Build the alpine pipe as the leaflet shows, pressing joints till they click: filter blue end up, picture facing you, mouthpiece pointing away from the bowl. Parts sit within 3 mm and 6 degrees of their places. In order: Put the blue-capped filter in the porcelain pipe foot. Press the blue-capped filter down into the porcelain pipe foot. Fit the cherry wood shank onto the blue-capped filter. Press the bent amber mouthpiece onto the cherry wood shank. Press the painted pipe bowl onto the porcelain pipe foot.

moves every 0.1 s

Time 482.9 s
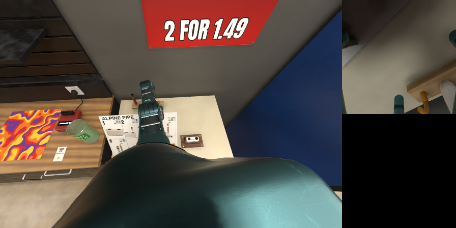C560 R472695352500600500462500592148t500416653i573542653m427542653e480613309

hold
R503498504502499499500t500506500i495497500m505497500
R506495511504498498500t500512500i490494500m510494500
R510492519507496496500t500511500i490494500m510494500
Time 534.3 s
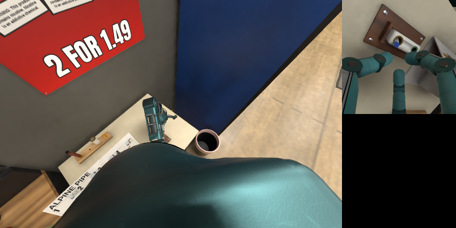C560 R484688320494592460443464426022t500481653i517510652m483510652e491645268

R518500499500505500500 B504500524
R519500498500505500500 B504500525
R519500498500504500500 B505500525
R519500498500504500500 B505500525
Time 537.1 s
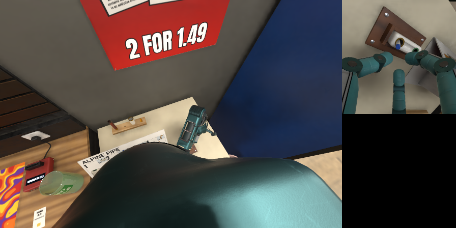C560 R534688307476592468415464461022t500481653i517510652m483510652e506647261

R510500495500503500500 B502500513
R509500495500503500500 B502500512
R508500495 B502500511
R508500495500502500500 B502500510
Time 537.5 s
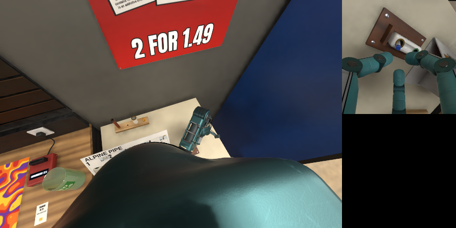C560 R538688305475592469414464464022t500481653i517510652m483510652e507647260

R507500496500502500500 B502500509
R506500496500502500500 B502500507
R506500497500502500500 B501500506
R505500497500502500500 B501500506
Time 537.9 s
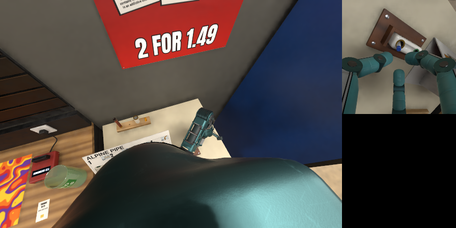C560 R541688303474591469413464467022t500481653i517510652m483510652e509647260

R504499497 B501500505
R503500498500501499500 B501500503
R503500499 B500500502
R503500499499501500500
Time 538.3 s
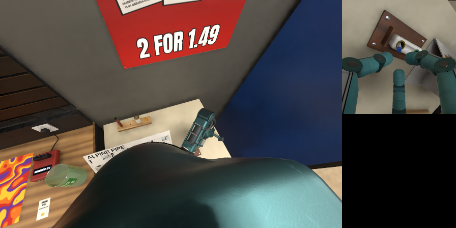C560 R542688302474592470412464468022t500481653i517510652m483510652e509647260

R502500499
R501500499
R501500499
hold
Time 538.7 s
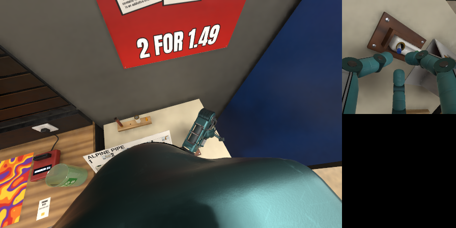C560 R543688302473591469412464469022t500481653i517510652m483510652e509646260

hold
R499501500
R498507497501500501500
R496513495502501502500
R495517494502501501500
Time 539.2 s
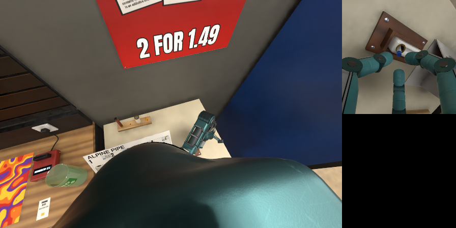C560 R542691301472591471412463469022t500481653i517510652m483510652e508647258

R494518494
R494515495
R496511496
R498506498
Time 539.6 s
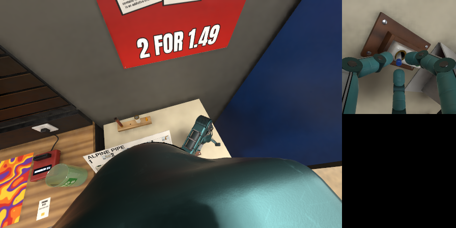C560 R540697299472592471412463469022t500481653i517510652m483510652e506648254

hold
hold
hold
R500501500500500499500t500505500i496498500m504498500
R499502501499499497500
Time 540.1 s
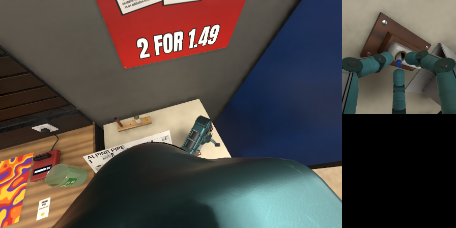C560 R539698298472592472412463469022t500481653i517510652m483510652e505648254

Rt500505500i496498500m504498500
Rt500505500i496498500m504497500
Rt500505500i496498500m504498500
Rt500505500i496498500m504497500
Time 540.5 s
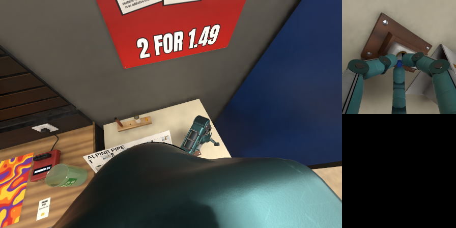C560 R539698299475592470412465468008t500489653i511506653m489506653e505648254

Rt500505500i496497500m505497500
Rt500503498i496498498m504498498
Rt500508495i489493493m511493493
Rt500514491i482490487m518490487
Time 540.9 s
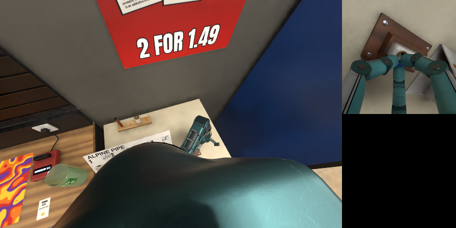C560 R539698299475592470412465468004t500491653i510506653m490506653e505648254

R500499500t500515492i481489487m519489487
R501496501t500514492
R501493502i482490488
R501492502501500500500
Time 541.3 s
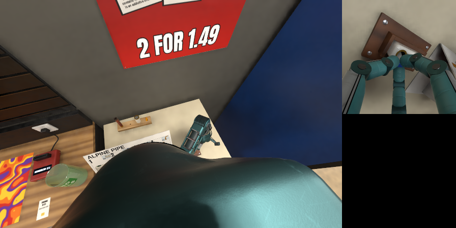C560 R540697299475592471412465468003t500492652i509505652m491505652e505648255

R500493502502500499500
R499495499504500498500
R498496497507500498500
R497496495509500497500
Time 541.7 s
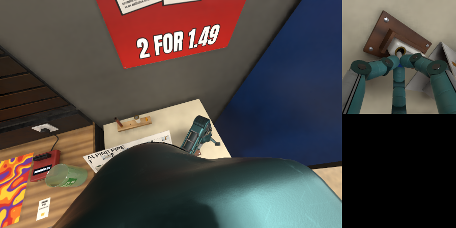C560 R539694299477594476411469466003t500492652i509505652m491505652e504649251

R497495495511500496500
R497495494512500495500
R497496494512500495500
R497497495510500496500
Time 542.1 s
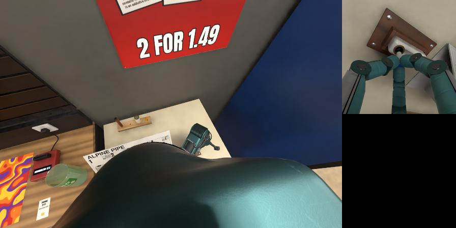C560 R538692297483598493409482462003t500492652i509505652m491505652e497650241

R497497497508500497500
R498497498506500497500
R499498498504500498500
R500500499
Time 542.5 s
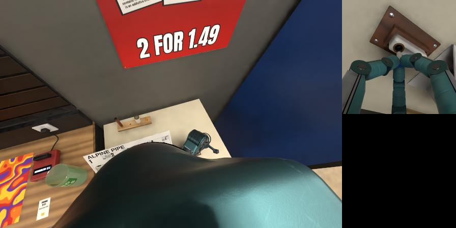C560 R538691296487599503409490460003t500492652i509505652m491505652e493650235

R500501500501500500500
hold
hold
hold
R500501500499500499500
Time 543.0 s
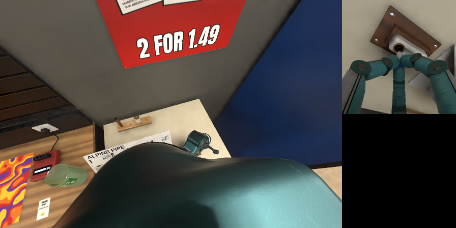C560 R538691296487599504409490460003t500492652i509505652m491505652e493650234

R500502500499500498500
R500502500499500497500
R500501500498500497500
R500501500498500497500
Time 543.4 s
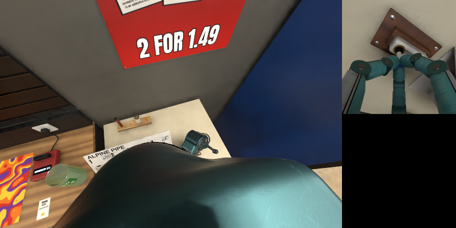C560 R538692296491600501408492461003t500492652i509505652m491505652e493650234

R500501500
R500504499499500498500
R500506499
R499508500
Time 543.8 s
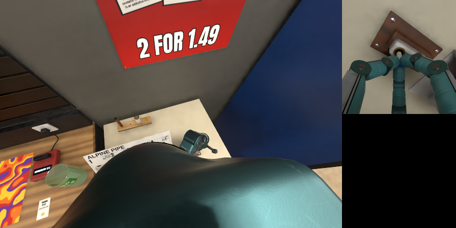C560 R538693296494600500408495461003t500492652i509505652m491505652e493650233

R499509500
R500509500
R500509500
R500508500
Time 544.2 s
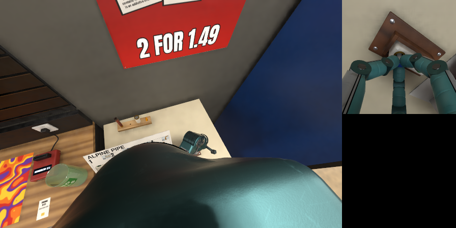C560 R538697296494600500408494461003t500492652i509505652m491505652e493649233

R500508500
hold
R500501500t500513493m519490487
hold
hold
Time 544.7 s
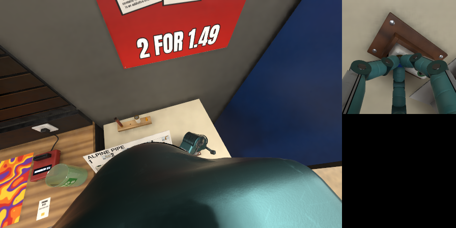C560 R538700296494600500408495461003t500492652i509505652m491505652e492649232

R500501500t500506496i490495494m510495494
Rt500501500i499500500m500500501
Rt500499500i501500500m499500500
R500500500t500499500i501501500m499501500
R500499500t500498499i502501499m499501499
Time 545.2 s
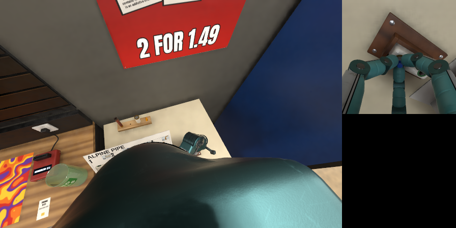C560 R538700296494600500408495461007t500490652i511506652m489506653e492649232

Rt500497500m498501500
R500498500t500491500i507504500m493504500
R500497500t500486501i511507501m489506500
R500491500
